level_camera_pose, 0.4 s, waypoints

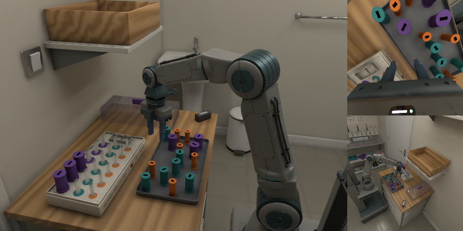R -57 517 838, -1 100 0, 76 0 -65, 46. Base. Camera 1450, 0 46 89, 100 -1 0
R486629459499600500576500435046 B500500500

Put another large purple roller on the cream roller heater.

R500636475500600500578500437046
